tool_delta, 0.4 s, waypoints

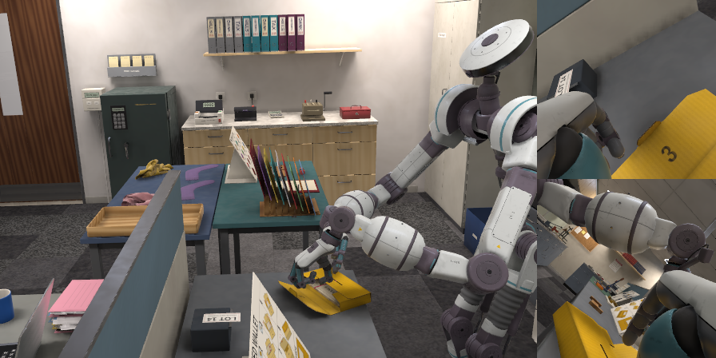R 218 843 1733, -18 73 -66, 8 -66 -75, 16, tips 21 32 153, 23 84 155, 9 54 93. L 118 832 1564, 10 100 2, 97 -10 22, 25, tips 24 -25 134, 25 -86 134, 9 -54 93. Base. Camera 1714, -1 28 96, 100 3 0

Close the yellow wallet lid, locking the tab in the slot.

R502491512500501500530t500469500i500500500m500500500 L493475502500500500502t500500500i499495501m500499500 B500500500
